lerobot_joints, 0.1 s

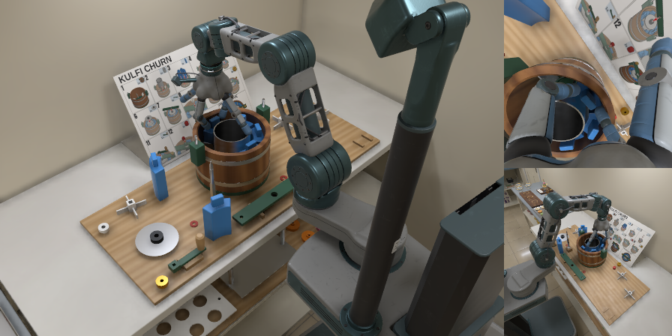R joints -16 13 21 89 0 70 79, 625 70 161, 0 0 -100, 25 -97 0, 44, tips 0 -32 157, 124 0 138, 0 31 157, -124 0 138. Torso joints 582. Base. Camera -372 686 1039, 59 -44 -68, -60 -80 0
{"j1.pos": -16.5, "j2.pos": 13.2, "j3.pos": 20.7, "j4.pos": 89.1, "j5.pos": -0.1, "j6.pos": 70.4, "j7.pos": 79.1, "grip.pos": 28, "thumb_x.pos": 0.0, "thumb_y.pos": -31.7, "thumb_z.pos": 157.0, "index_x.pos": 123.8, "index_y.pos": 0.0, "index_z.pos": 138.4, "middle_x.pos": 0.0, "middle_y.pos": 31.5, "middle_z.pos": 157.3, "ring_x.pos": -124.3, "ring_y.pos": 0.0, "ring_z.pos": 137.9, "t1.pos": 581.6, "forward.pos": 0.0, "left.pos": 0.0, "turn_left.pos": 0.0}

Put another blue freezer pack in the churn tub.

{"j1.pos": -16.4, "j2.pos": 13.1, "j3.pos": 20.3, "j4.pos": 88.3, "j5.pos": -0.1, "j6.pos": 71.6, "j7.pos": 79.1, "grip.pos": 29, "thumb_x.pos": 0.0, "thumb_y.pos": -32.4, "thumb_z.pos": 157.0, "index_x.pos": 123.5, "index_y.pos": 0.0, "index_z.pos": 138.5, "middle_x.pos": 0.0, "middle_y.pos": 34.5, "middle_z.pos": 157.3, "ring_x.pos": -123.9, "ring_y.pos": 0.0, "ring_z.pos": 138.9, "t1.pos": 581.7, "forward.pos": 0.1, "left.pos": 0.0, "turn_left.pos": 0.0}
